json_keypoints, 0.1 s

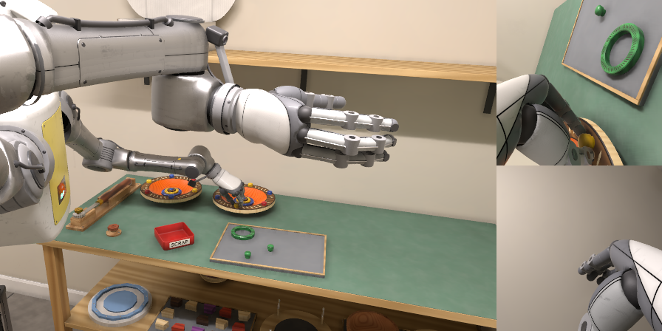R 552 -477 637, 100 -1 0, -1 -99 -13, 104, tips 9 -10 133, 25 112 135, 7 113 135, -11 113 131. L 647 475 63, 37 32 -87, -71 71 -3, 7, tips 16 -33 134, 17 -65 136, 7 -49 68, -11 -46 61. Base. Camera 285 -930 749, 26 90 -34, 96 -26 4
{"right": {"points": [431.7, -475.4, 636.8, 552.5, -415.7, 644.4, 550.8, -538.4, 628.6], "thumb": [8.8, -9.9, 133.1], "index": [24.9, 112.2, 134.9], "middle": [6.5, 112.7, 135.3], "ring": [-11.4, 113.1, 131.3]}, "left": {"points": [603.0, 436.0, 167.2, 637.5, 484.5, 62.1, 656.8, 465.1, 63.0], "thumb": [15.7, -33.3, 134.2], "index": [16.7, -65.0, 135.6], "middle": [7.4, -48.7, 67.5], "ring": [-10.7, -46.2, 60.7]}, "base": [0.0, 0.0, 0.000]}

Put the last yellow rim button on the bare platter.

{"right": {"points": [431.7, -475.3, 636.7, 552.5, -415.6, 644.5, 550.8, -538.3, 628.7]}, "left": {"points": [603.0, 436.1, 167.4, 640.0, 482.0, 62.4, 654.1, 467.9, 63.1], "thumb": [16.7, -42.3, 131.7], "index": [18.0, -56.1, 132.7], "middle": [7.4, -48.7, 67.4], "ring": [-10.7, -46.3, 60.6]}}
